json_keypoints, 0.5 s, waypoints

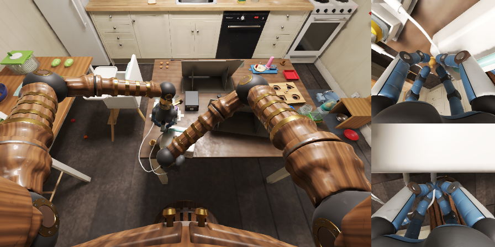R 421 65 37, 28 -5 -96, -81 -56 -20, 0, tips 0 -5 178, 11 3 180, 1 12 181, -10 3 181. L 607 131 133, -3 16 -99, -7 -99 -16, 25, tips 0 22 178, 23 0 179, 0 -23 179, -23 0 179. Base. Head 0 57. Camera 103 2 939, 54 0 -84, 0 -100 0
{"right": {"points": [387.8, 71.8, 151.9, 429.4, 70.9, 38.9, 413.3, 59.8, 34.8], "thumb": [0.0, -5.5, 178.2], "index": [10.7, 3.4, 179.8], "middle": [0.6, 11.6, 180.6], "ring": [-9.6, 3.1, 180.8]}, "left": {"points": [610.3, 111.5, 251.6, 605.1, 108.4, 129.7, 608.2, 152.8, 136.7], "thumb": [0.0, 21.7, 178.4], "index": [22.5, 0.3, 179.0], "middle": [-0.1, -22.9, 179.1], "ring": [-22.7, -0.1, 178.8]}, "base": [0.0, 0.0, 0.000], "head": [0.001, 0.999]}

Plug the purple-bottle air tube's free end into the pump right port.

{"right": {"points": [397.4, 69.1, 151.8, 441.2, 67.9, 39.6, 425.1, 57.0, 35.2], "thumb": [0.0, 18.2, 161.3], "index": [-27.2, 0.2, 150.3], "middle": [0.4, -28.2, 150.3], "ring": [30.2, 0.3, 149.0]}, "left": {"points": [609.9, 111.5, 243.0, 604.7, 103.8, 119.9, 608.2, 160.9, 129.9], "thumb": [0.0, 34.1, 184.3], "index": [22.4, 0.3, 179.0], "middle": [0.1, -23.2, 178.2], "ring": [-22.8, -0.1, 178.7]}, "base": [0.1, 0.1, 0.000], "head": [-0.002, 0.999]}
